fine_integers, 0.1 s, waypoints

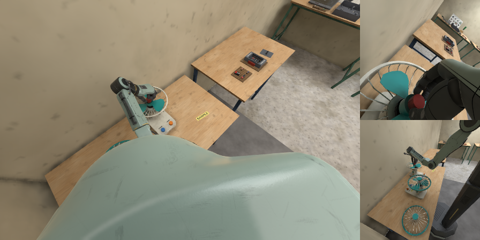R 674 -52 231, 0 1 -100, 29 -96 -1, 27, tips 20 33 148, 31 79 150, 8 78 150, -13 52 68. Base. Camera 89 -26 975, 42 -19 -89, -40 -92 0
67441,-5191,23114,-31006,-4647,-2,2709,2030,3256,14821,3101,7915,14985,759,7835,15025,-1335,5207,6759,0,0,0

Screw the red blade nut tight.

67437,-5209,23105,-29284,-11200,61,3483,2030,2856,14921,3101,8315,14985,759,8235,15025,-1334,5216,6762,-28,-1,2
